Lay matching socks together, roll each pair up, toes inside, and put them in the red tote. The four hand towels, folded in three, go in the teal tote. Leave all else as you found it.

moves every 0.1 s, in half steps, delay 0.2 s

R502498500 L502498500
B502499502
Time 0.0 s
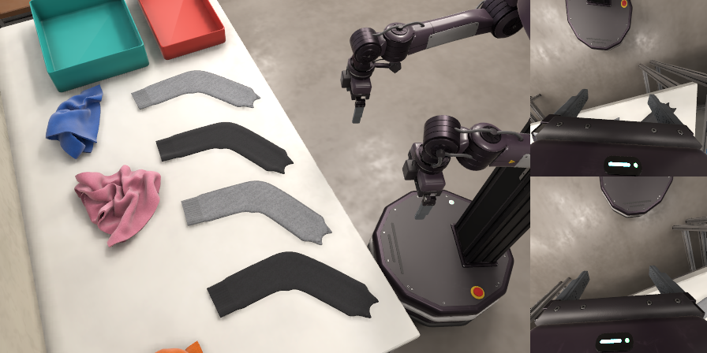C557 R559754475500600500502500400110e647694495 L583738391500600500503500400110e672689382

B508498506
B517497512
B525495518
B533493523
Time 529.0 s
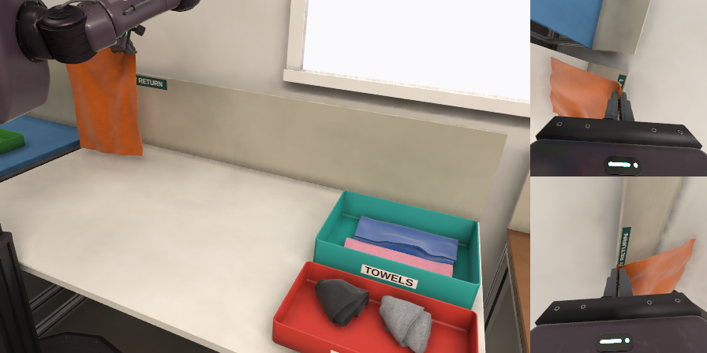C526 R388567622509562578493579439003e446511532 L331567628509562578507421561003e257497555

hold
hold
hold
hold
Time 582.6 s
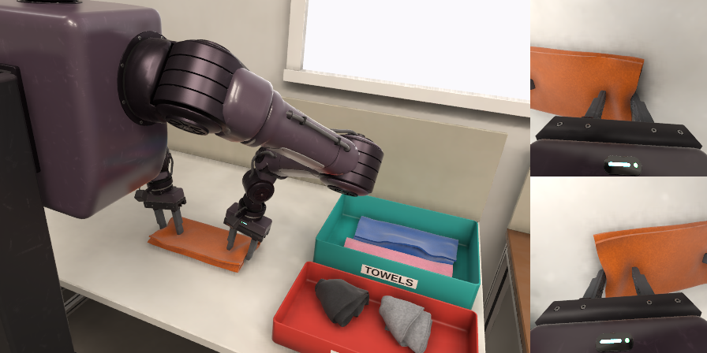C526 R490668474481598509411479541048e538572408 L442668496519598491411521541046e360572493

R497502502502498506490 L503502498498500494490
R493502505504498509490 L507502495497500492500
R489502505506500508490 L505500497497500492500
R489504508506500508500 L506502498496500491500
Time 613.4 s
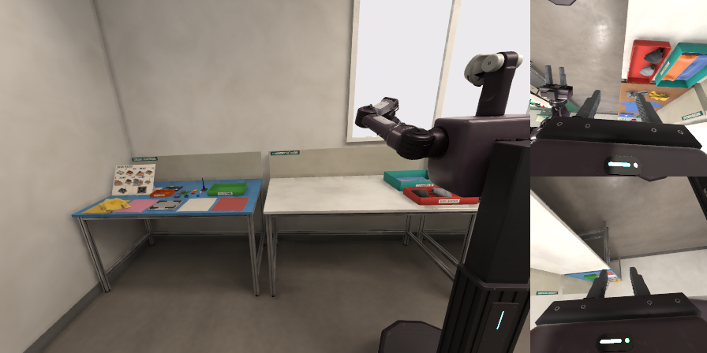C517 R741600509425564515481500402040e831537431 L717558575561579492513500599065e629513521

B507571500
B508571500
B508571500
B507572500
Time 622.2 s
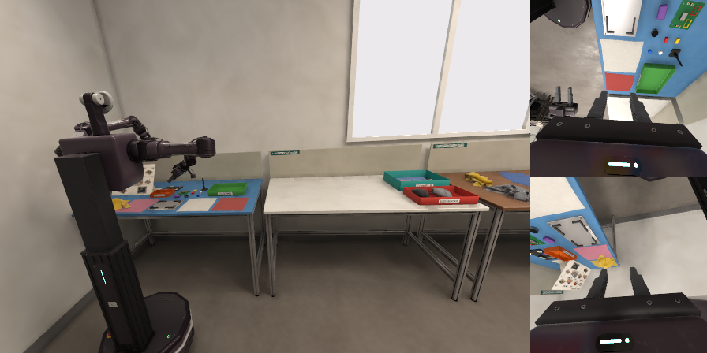C517 R341600585425564514481500402040e429537509 L293566651551586494512500599041e214511592

L412536496500500515500e476486482
L412536498502500514500e477492484
L412540498502500516500
L413540495502500516500
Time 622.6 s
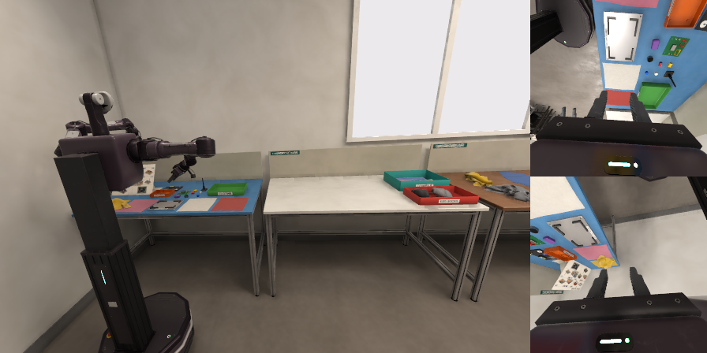C517 R341600585425564514481500402040e429537509 L276573650542591495512500599041e208509588

L417542494502498514500
L420542496502498514500
L420546497501500512500
L422546497501500510500
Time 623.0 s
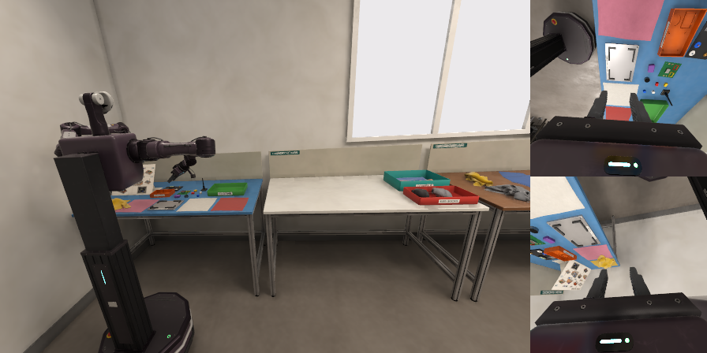C517 R341600585425564514481500402040e429537509 L257582650532595497511500599041e202510584

L424550496501498510500e486510494
L426552496501498512500e486512494
L426554496501498512500e485524498
L426558496501498510500e485526498
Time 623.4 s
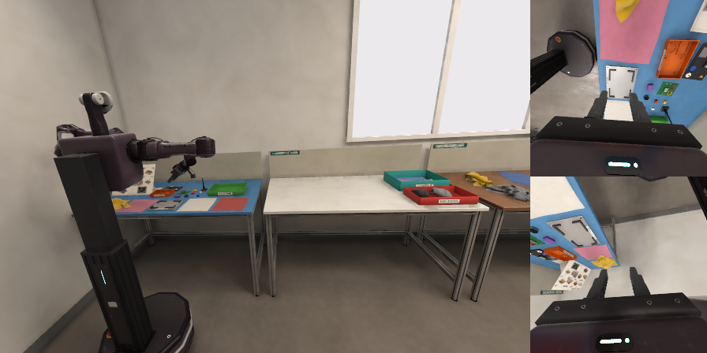C517 R341600585425564514481500402040e429537509 L238594649523597498510500599041e196513581

L429560497501498510500
L431562497501498512500
L432564496503498512500
L432566496503498510500e490538503
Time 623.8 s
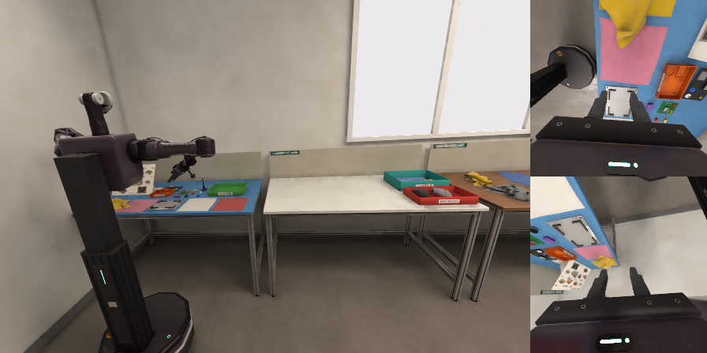C517 R341600585425564514481500402040e429537509 L224606649516599498509501600041e193517581

L434568496501498510500e493540504
L436572495501498510500e495542505
L437572497503498512500e495546504
L439572496503498512500e502546508
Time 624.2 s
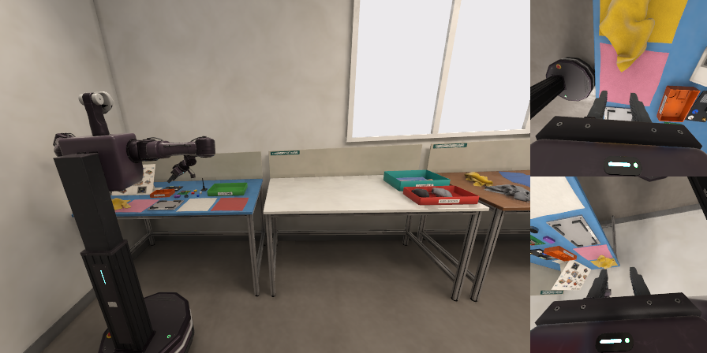C517 R341600585425564514481500402040e429537509 L210622649508600499508501600041e190525580

L453558496502498508500e502538506
L468542497502500506500e502532506
L484520496501500504500
L498502499
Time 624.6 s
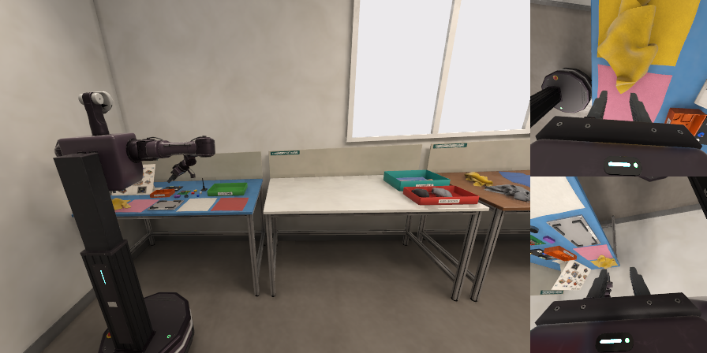C517 R341600585425565514481500402040e429537509 L198636648502600500506500600041e189534581

hold
L501498498
hold
hold
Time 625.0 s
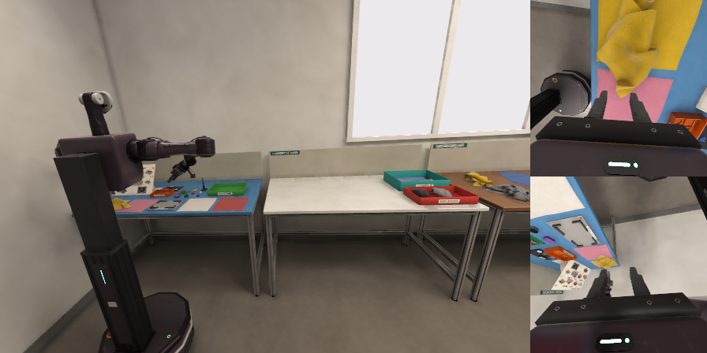C517 R341600585425564514481500402040e429537509 L196638648500600500506500600041e189536581

L501498498
L504496499
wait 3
L501500498500492500500
L501502498500484500500
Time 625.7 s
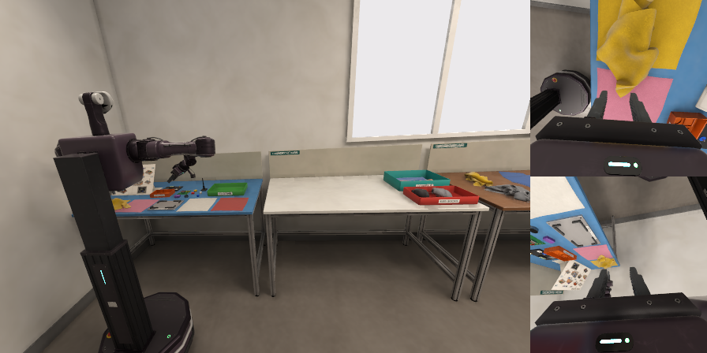C517 R341600585425564514481500402040e429537509 L197638648500600500506500600041e189536581

L503504497500476500500
L505506496500470500500
L505506496500466500500
L505506496500466500500
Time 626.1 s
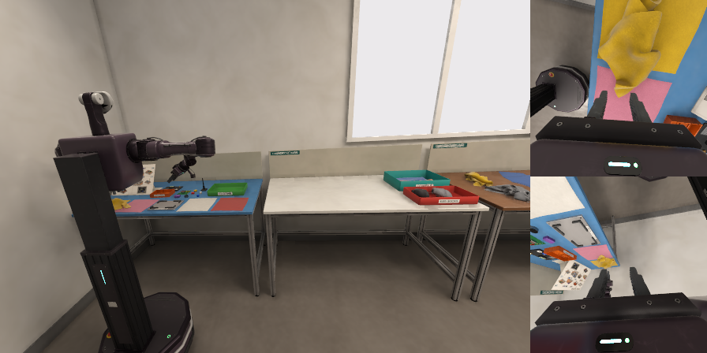C517 R341600585425564514481500402040e429537509 L197638648501600500495500600041e189537581

L503508497500466500500
L503508497501466502500
L505508496501466502500
L508510498500466500500
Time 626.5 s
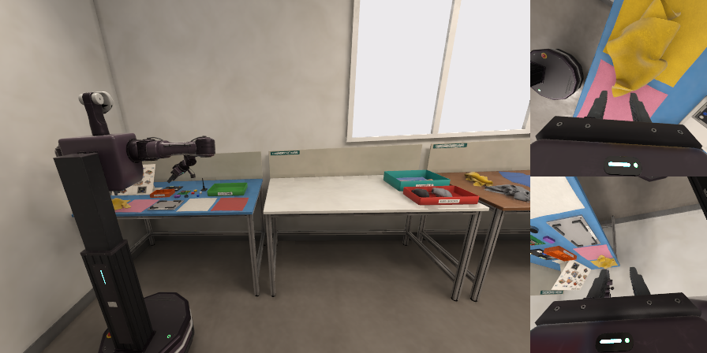C517 R341600585425564514481500402040e429537509 L198640648500600500469500595041e189539581

L506510498500466500500
L505510496500468500500
L503510497500468500500
L503510497500466500500
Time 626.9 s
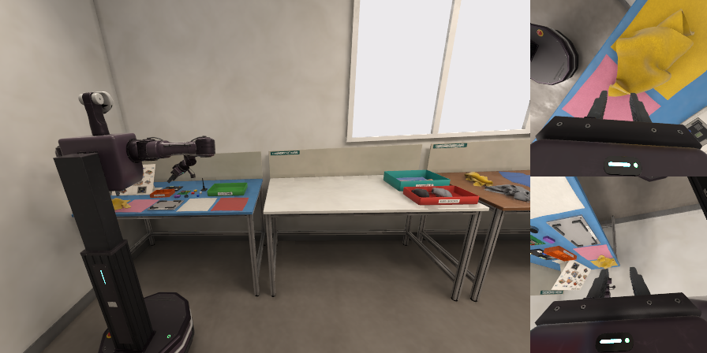C517 R341600585425564514481500402040e429537509 L199643648500600500445500584041e190542581

L503512497500466500500
L506512498500466500500
L505514496500466500500
L503514497502466499500
